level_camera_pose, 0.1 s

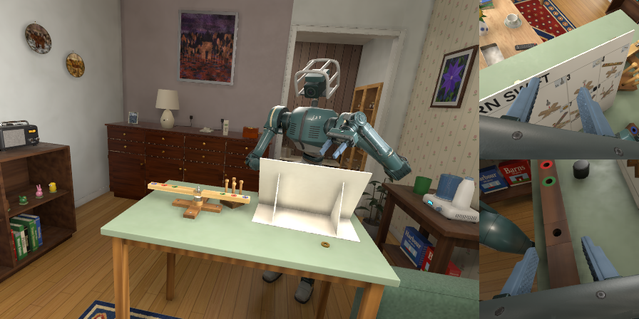R 332 450 1169, 76 64 -11, -15 0 -99, 58. L 372 175 934, -61 65 -45, -59 0 81, 50. Base. Camera 1264, 2 24 97, 100 -9 0
R583612542576564489485500401058 L593544484439565455441500581050 B500500500

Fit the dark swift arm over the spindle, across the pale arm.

R583617542
